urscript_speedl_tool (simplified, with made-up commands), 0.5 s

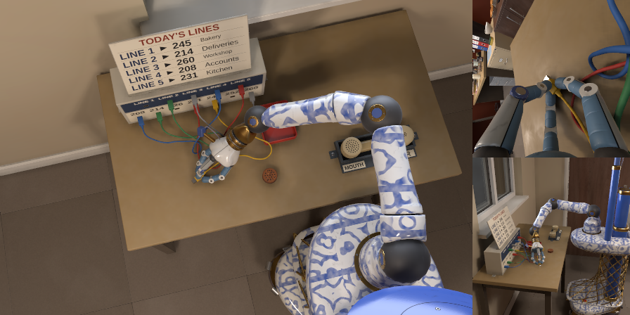R -110 1492 327, -64 61 -47, 48 79 37, 11, tips 0 -8 147, 15 7 147, -14 7 146. Base. Camera 1510, -1 97 25, 100 1 0

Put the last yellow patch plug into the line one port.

speedl(in_tool([0.000, -0.002, -0.001, 0.00, 0.00, 0.00]), a=5)
rq_move(255)
set_thumb([0.000, 0.021, -0.013])
set_index([-0.034, -0.021, -0.019])
set_middle([0.034, -0.021, -0.019])
set_base([0.000, 0.000, 0.000])
